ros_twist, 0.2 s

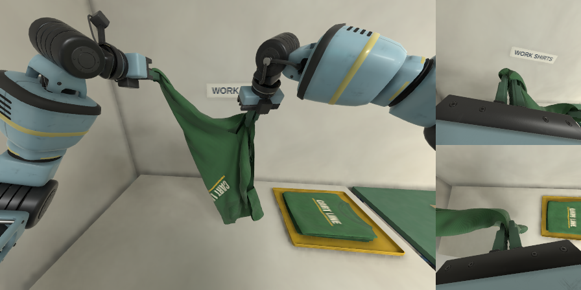R 582 -78 548, 52 13 -85, 25 -97 1, 6. L 585 225 687, 96 -21 -17, -21 -98 0, 6. Base. Head 3 24. Camera 106 4 676, 91 5 -41, 5 -100 0

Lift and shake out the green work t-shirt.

right_twist: {linear: {x: 0.004, y: -0.004, z: 0.159}, angular: {x: 0.00, y: 0.00, z: 0.00}}
right_gripper: {position: 0.007}
left_twist: {linear: {x: 0.000, y: 0.000, z: 0.000}, angular: {x: 0.00, y: 0.00, z: 0.00}}
left_gripper: {position: 0.007}
cmd_vel: {linear: {x: 0.000, y: 0.000}, angular: {z: 0.00}}
head: {pan: 0.00, tilt: 0.00}
